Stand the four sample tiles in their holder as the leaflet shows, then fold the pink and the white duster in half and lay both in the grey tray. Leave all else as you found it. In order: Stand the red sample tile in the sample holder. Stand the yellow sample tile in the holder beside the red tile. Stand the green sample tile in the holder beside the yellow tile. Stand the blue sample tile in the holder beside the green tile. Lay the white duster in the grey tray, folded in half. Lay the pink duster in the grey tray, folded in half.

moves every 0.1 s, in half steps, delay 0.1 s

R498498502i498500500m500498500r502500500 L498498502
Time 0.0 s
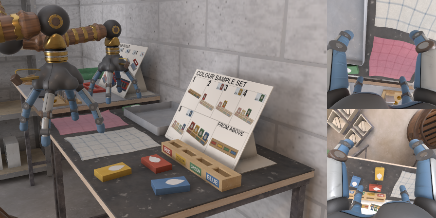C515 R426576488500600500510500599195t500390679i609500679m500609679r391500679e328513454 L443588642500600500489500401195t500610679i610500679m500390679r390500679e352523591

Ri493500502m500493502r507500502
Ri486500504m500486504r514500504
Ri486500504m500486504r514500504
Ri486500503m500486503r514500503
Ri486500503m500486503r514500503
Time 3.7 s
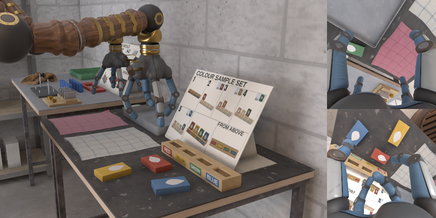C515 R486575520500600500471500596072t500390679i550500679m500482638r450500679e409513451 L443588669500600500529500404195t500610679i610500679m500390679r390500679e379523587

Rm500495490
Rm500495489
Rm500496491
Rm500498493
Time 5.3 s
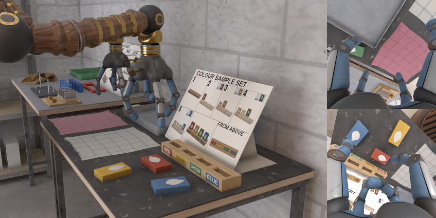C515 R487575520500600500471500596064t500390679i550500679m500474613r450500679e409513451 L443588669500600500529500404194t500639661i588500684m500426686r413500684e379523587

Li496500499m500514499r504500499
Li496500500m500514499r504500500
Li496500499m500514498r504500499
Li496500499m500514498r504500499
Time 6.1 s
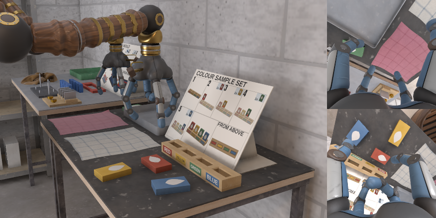C515 R487575520500600500471500596064t500390679i550500679m500474613r450500679e409513451 L443588669500600500529500404160t500639661i578500682m500460682r423500682e379523587

Li496500499m500513495r504500499
Rt500501500 Li496500499m500512495r504500499
Rt500514504 Li496500499m500512495r504500499
Rt500524506 Li496500499m500512494r504500499
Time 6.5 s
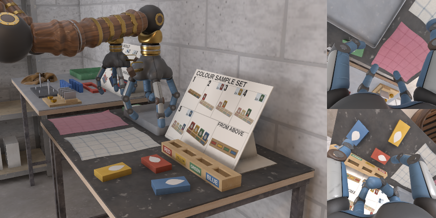C515 R487575520500600500471500596064t500390679i550500679m500474613r450500679e409513451 L443588669500600500529500404144t500639661i572500681m500476677r428500681e379523587

Rt500522505 Li496500499m500511494r503500499
Rt500528503 Li497500499m500511493r502500499
Rt500528500 Lm500511493
Rt500528499 Lm500511493
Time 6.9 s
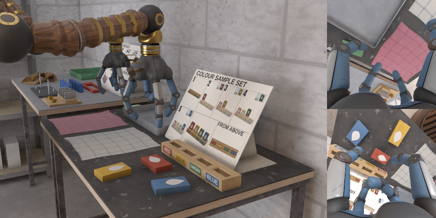C515 R487575520500600500471500596035t500420685i550500679m500474613r450500679e409513451 L443588669500600500529500404130t500639661i568500679m500490669r432500679e379523587

Rt500527496 Lm500510492
Rt500526493 Lm500510492
Rt500524492 Lm500509491
Rt500520494 Lm500509491
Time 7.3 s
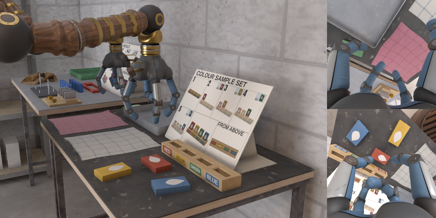C515 R487575520500600500471500596000t500458681i550500679m500474613r450500679e409513451 L443588669500600500529500404117t500639661i567500679m500503660r433500679e379523587

Rt500516495 Lm500509491
Rt500515495 Lm500508491
Rt500515494 Lm500508490
R498502502498500498500t500515493 Lm500507490
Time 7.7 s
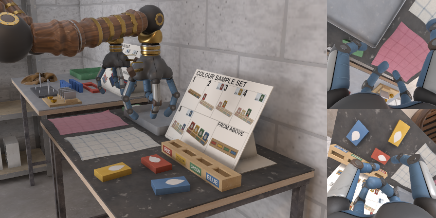C515 R487575520500600500471500596000t500482673i550500679m500474613r450500679e409513451 L443588669500600500529500404106t500639661i567500679m500514649r433500679e379523587

R498508504496498498500t500514492 Lm500507490
R496520506490494497500t500514492 Lm500506490
R496532508484492493500t500513492 Lm500506490
R497546512477490489500t500513491 Lm500505490
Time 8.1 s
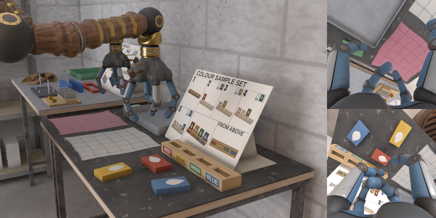C515 R487578520501600496469504595000t500501664i550500679m500474613r450500679e410513452 L443588669500600500529500404097t500639661i567500679m500522636r433500679e379523587

R497558514471486485500t500512490 Lm500503492
R497564516467484484500t500512490 Lm500502494
R497566516467486484500t500512489 Lm500501495
R497566514471486485500t500512488 Lm500500495
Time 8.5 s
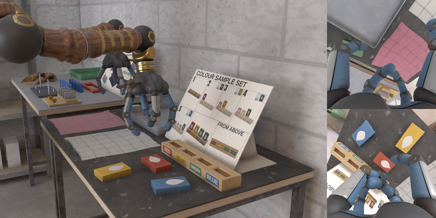C515 R488590522512597477462526589000t500511658i550500679m500475613r450500679e414514458 L443588669500600500529500404092t500639661i567500679m500527626r433500679e379523587

R497564512475488487500t500513487 Lm500500496
R496558508480492491500t500513485 Lm500500496
R496548504486494493500t500513484 Lm500499496
R496532502492494494500t500513483e509504524 Lm500499496
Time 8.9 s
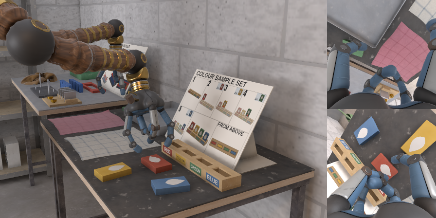C515 R488605524522589460458546578000t500514655i550500679m500476614r450500679e417517467 L443588669500600500529500404092t500639661i567500679m500527620r433500679e379523587

R496520502496496498500t500513482 Lm500499496
R498510502t500513485 Lm500499496
Rt500512485
R498496502500500498500
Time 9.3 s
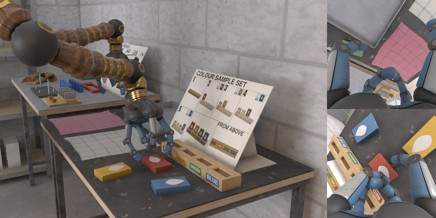C515 R488610524525587457456550575000t500518649i550500679m500477614r450500679e418518470 L443588669500600500529500404093t500639661i567500679m500526615r433500679e379523587

Rt500512485
hold
R496500500t500512484
R496504500
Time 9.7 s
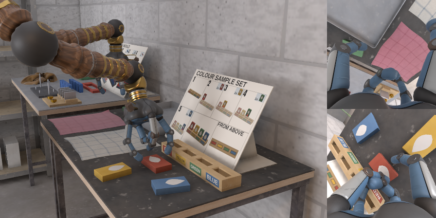C515 R488610524525587457457550575000t500518651i550500679m500477614r450500679e418518470 L443588669500600500529500404094t500639661i567500679m500526613r433500679e379523587

R498510502t500512484
R498514502t500511486
R498518502
R498518502
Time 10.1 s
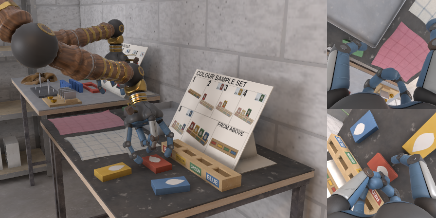C515 R488613524525587457457550575000t500519649i550500679m500478614r450500679e418519471 L443588669500600500529500404094t500639661i567500679m500526613r433500679e379523587

R498514502500500500500
R498508502
hold
Rt500512485
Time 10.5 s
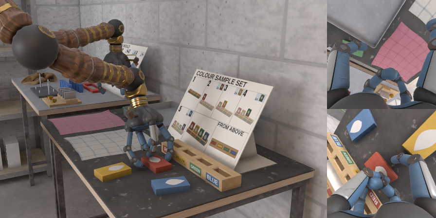C515 R488616524525587457457550575000t500518650i550500679m500477614r450500679e417520472 L443588669500600500529500404094t500639661i567500679m500526613r433500679e379523587

Rt500512483
Rt500512484
Rt500511486i495500500r505500500
Rt500511486i495500501r507500500
Rt500511486i495500501r507500500
Ri495500501r507500500
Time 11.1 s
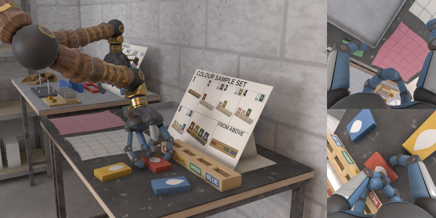C515 R488616525525587457457550575000t500519649i546500680m500478614r455500679e417520472 L443588669500600500529500404094t500639661i567500679m500526613r433500679e379523587

Ri494500501r507500500
Ri494500501r508500499
Rt500512484i494500501r508500499
Rt500512483i494500500r509500498
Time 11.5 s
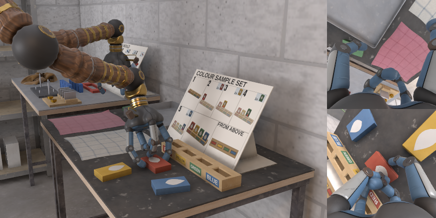C515 R488616525525587457457550575000t500518650i540500681m500477613r460500680e417520472 L443588669500600500529500404094t500639661i567500679m500526613r433500679e379523587

Rt500512484i492500499r509500498
Rt500511486i492500499r509500497
Ri491500499
Rr507500497
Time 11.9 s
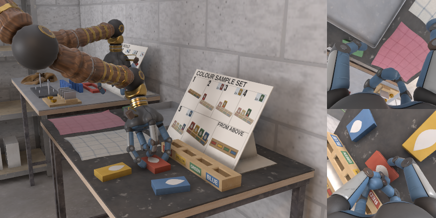C515 R488616525525587457457550575000t500519649i538500683m500478614r463500680e417520472 L443588669500600500529500404094t500639661i567500679m500526613r433500679e379523587

Ri491501498r506500497
Rr505499497
R498496500
R498492500
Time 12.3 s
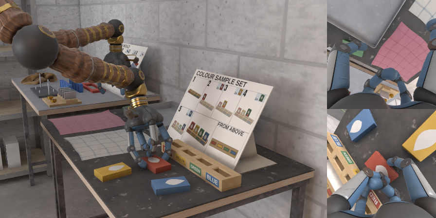C515 R488616525525587457457550575000t500519650i536499683m500477613r461500679e417520472 L443588669500600500529500404094t500639661i567500679m500526613r433500679e379523587

R498480502506504494500
R498468504511510487500
R498460506519516483500
R500456508525522477500
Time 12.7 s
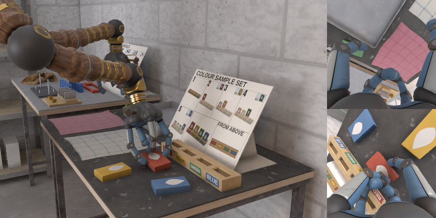C515 R489612525528588461463548580000t500519648i537501683m500478613r461500679e416520469 L443588669500600500529500404094t500639661i567500679m500526613r433500679e379523587

R503458514533528470500
R505464520540530466500
R507472520544532466500
R507476520546532466500
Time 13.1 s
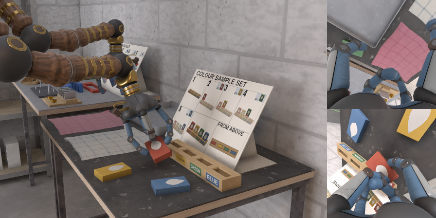C515 R490604529541588477491529595000t500519649i537501683m500477613r461500679e404525461 L443588669500600500529500404094t500639661i567500679m500526613r433500679e379523587

R507476522548532469500
R505476524551532473500e420548498
R507478524553530475500
R507480522555528477500
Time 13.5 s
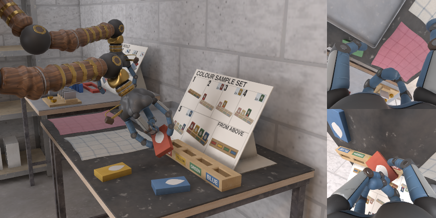C515 R493599534557582497519490598000t500519648i537501683m500478613r461499679e386536458 L443588669500600500529500404094t500639661i567500679m500526613r433500679e379523587

R507480522555528481500
R507478522557526485500
R507478522559524487500
R507478522562522489500
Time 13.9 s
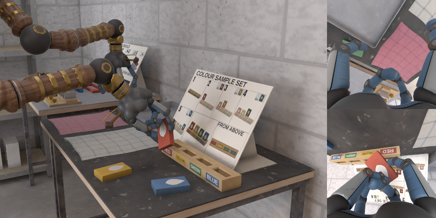C515 R496595539568571517534448578000t500519649i537500683m500477613r461498679e367547463 L443588669500600500529500404094t500639661i567500679m500526613r433500679e379523587

R511482523560520491500e462514510
R515488523558516495500e484504501
R519500523550512495500e491508514
R523508521542510496500
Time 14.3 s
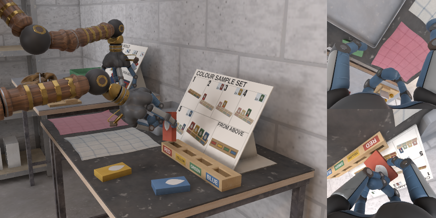C515 R500591545575556535540419543000t500519649i537499683m500477613r461498679e357551466 L443588669500600500529500404094t500639661i567500679m500526613r433500679e379523587

R521512519530508498500
R517516515520504499500
R509514512512500499500
R504508504
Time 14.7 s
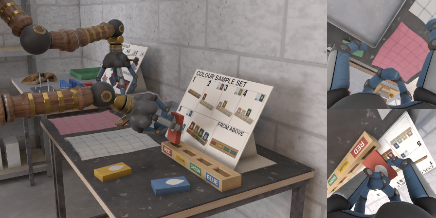C515 R505595549578547542541412523000t500519649i537499683m500477613r461498679e357553471 L443588669500600500529500404094t500639661i567500679m500526613r433500679e379523587

hold
hold
R496498500502500494500
R496502500505498488500
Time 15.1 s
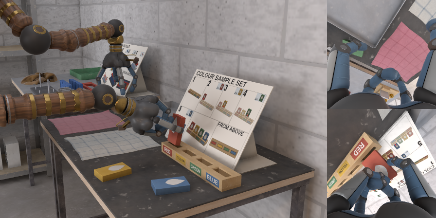C515 R505595549578546543540411522000t500519650i537499683m500477613r461498679e358553471 L443588669500600500529500404094t500639661i567500679m500526613r433500679e379523587

R494504500509496482500
R492506498511496477500
R492504498509496480500
R494502498507496486500
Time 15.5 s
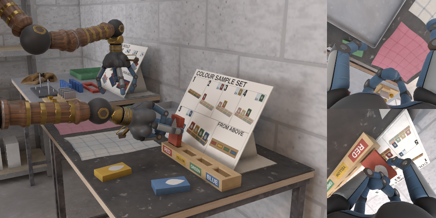C515 R505597549582532547527405517000t500519649i537499683m500477613r461498679e356552469 L443588669500600500529500404094t500639661i567500679m500526613r433500679e379523587

hold
R496498502
Rr498501501
hold
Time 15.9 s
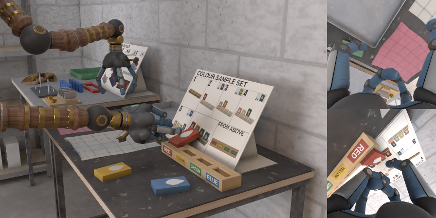C515 R505597549583527549523404515000t500519650i530500681m500477613r467499677e357551467 L443588669500600500529500404094t500639661i567500679m500526613r433500679e379523587

Rt500512483
Rt500512485
Rt500511486
Ri506500499r493500499
Rt500511486r493500499
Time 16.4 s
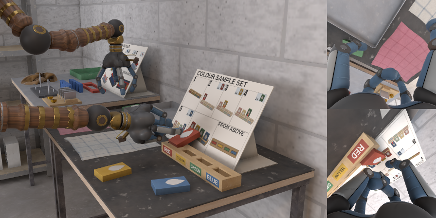C515 R505597549583527549523404515000t500519649i529500681m500477613r462500679e357551467 L443588669500600500529500404094t500639661i567500679m500526613r433500679e379523587

Rr492500500
Rt500511486i506500499r492500501
Ri506500499
Ri506500499
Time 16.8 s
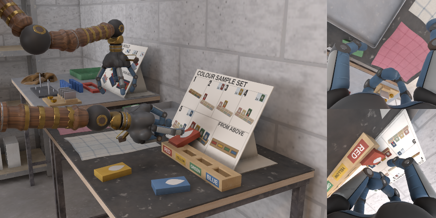C515 R505597549583527549523404515000t500519650i537500679m500477613r453500678e357551467 L443588669500600500529500404094t500639661i567500679m500526613r433500679e379523587

Rt500512483i506500499
Rt500512485i507500500
Rt500511486i508500500
Ri507500500
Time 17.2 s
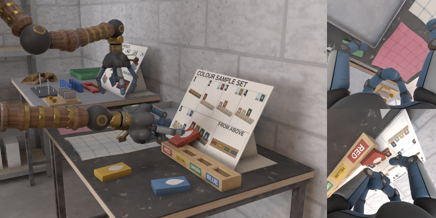C515 R505597549583527549523404515000t500519649i544500679m500478613r451500679e357551467 L443588669500600500529500404094t500639661i567500679m500526613r433500679e379523587

Rt500511486i504500500
Rm500497500
Rt500511486
hold
R500496502496500506500
R504496504493500514500t500512483
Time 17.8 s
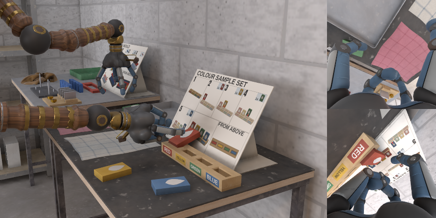C515 R505597549583527549523404515000t500519650i549500679m500477612r451500679e357551467 L443588669500600500529500404094t500639661i567500679m500526613r433500679e379523587

R508496508485500525500t500512484
R511496509482500533500t500510487
R513496509480502535500t500510487e551496521
R513496509478502537500e563494525
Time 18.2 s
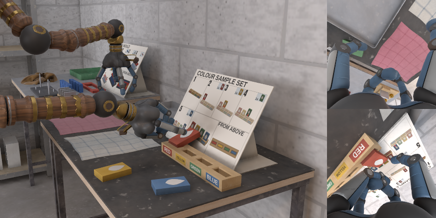C515 R507597550576546546539411524000t500519649i549500679m500478613r451500679e362550467 L443588669500600500529500404094t500639661i567500679m500526613r433500679e379523587

R511496509478502537500
R512496507480502535500t500511486
R514498507480502535500
R514496509480502537500
